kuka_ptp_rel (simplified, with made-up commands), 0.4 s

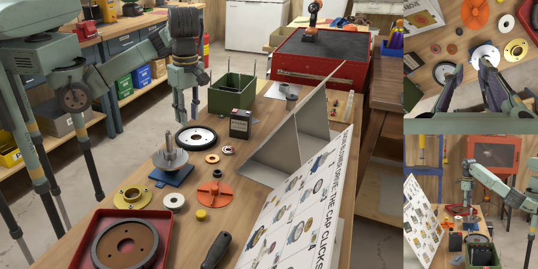R joints -42 110 67 102 65 107 -28, 655 -101 189, 0 -1 -100, -63 -77 0, 32. Torso joints 610. Base. Camera 856 -794 570, -20 83 -53, 98 22 -2

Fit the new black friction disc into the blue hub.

PTP_REL {A1 -12.19, A2 0.25, A3 -1.03, A4 -0.97, A5 -0.05, A6 1.17, A7 14.34}
